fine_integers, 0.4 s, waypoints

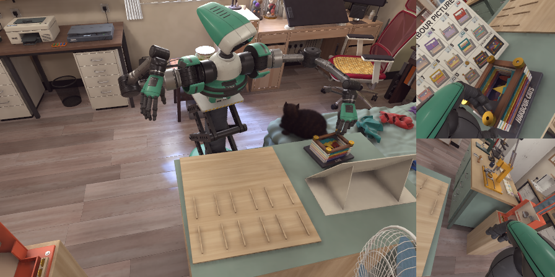R 327 -449 309, 0 0 -100, 76 -65 0, 96, tips 15 -12 123, 21 106 124, 4 106 125, -13 107 122, -28 104 102. L 580 377 103, 0 1 -100, -81 59 1, 29, tips 16 -24 124, 24 -69 126, 6 -69 125, -10 -42 59, -22 -40 53. Base. Camera 1212 -638 925, -68 32 -66, 42 91 0
32656,-44907,30882,-28510,-13123,-9,9600,1501,-1205,12306,2110,10566,12424,398,10634,12532,-1251,10669,12162,-2812,10437,10222,58035,37731,10314,14292,-27969,-122,2939,1584,-2447,12434,2377,-6911,12572,606,-6861,12517,-993,-4210,5855,-2189,-4038,5290,0,0,0

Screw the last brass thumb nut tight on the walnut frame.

32693,-44921,30877,-28514,-13128,-10,9600,1492,-1200,12307,2112,10562,12425,393,10631,12533,-1256,10666,12164,-2815,10434,10224,58054,37611,10307,23423,-21025,-76,3039,1619,-2354,12440,2384,-6997,12574,605,-6912,12520,-989,-4071,6443,-2172,-3955,5628,-10,-8,2
